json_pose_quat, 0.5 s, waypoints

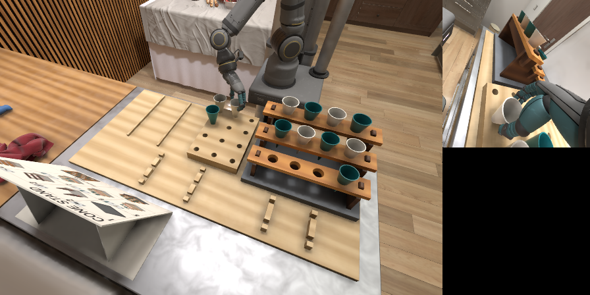R 329 -101 113, 0 0 -100, 64 77 0, 49, tips 13 8 105, 18 69 105, 3 70 106. Base. Camera 955 96 636, -59 -24 -77, -39 92 1
{"arm": {"position": [0.329, -0.101, 0.113], "rotation": [0.000, 0.341, 0.940, -0.001], "gripper": 0.049, "thumb": [0.013, 0.008, 0.105], "index": [0.018, 0.069, 0.105], "middle": [0.003, 0.070, 0.106]}, "base": [0.000, 0.000, 0.000]}

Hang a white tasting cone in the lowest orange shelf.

{"arm": {"position": [0.329, -0.100, 0.151], "gripper": 0.041, "thumb": [0.013, 0.010, 0.105], "index": [0.017, 0.065, 0.105], "middle": [0.004, 0.061, 0.106]}}
